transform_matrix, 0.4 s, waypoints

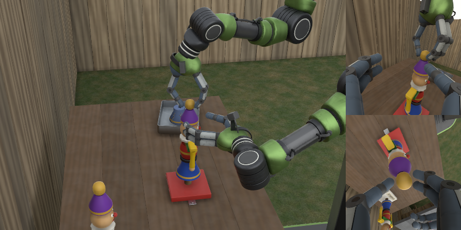R 556 4 325, -8 21 -97, -93 35 15, 33, tips 0 -25 145, 12 25 146, -12 24 146. L 549 120 327, 62 -79 0, -79 -62 0, 75, tips 0 47 145, 12 -46 147, -12 -46 147. Base. Camera 774 1148 991, -12 -84 -52, -99 14 0
right matrix: -0.370 -0.925 -0.082 0.556 -0.914 0.346 0.212 0.004 -0.167 0.153 -0.974 0.325; gripper: 0.033; thumb: 0.000 -0.025 0.145; index: 0.012 0.025 0.146; middle: -0.012 0.024 0.146
left matrix: -0.003 -0.786 0.618 0.549 -0.003 -0.618 -0.786 0.120 1.000 -0.004 -0.001 0.327; gripper: 0.075; thumb: 0.000 0.047 0.145; index: 0.012 -0.046 0.147; middle: -0.012 -0.046 0.147
base: 0.000 0.000 0.000

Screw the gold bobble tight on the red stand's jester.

right matrix: 0.214 -0.960 -0.181 0.559 -0.961 -0.240 0.137 0.003 -0.175 0.145 -0.974 0.325; gripper: 0.008; thumb: 0.000 -0.006 0.138; index: 0.012 0.010 0.142; middle: -0.012 0.009 0.142
left matrix: -0.002 -0.786 0.618 0.549 -0.003 -0.618 -0.786 0.121 1.000 -0.004 -0.001 0.327; gripper: 0.076
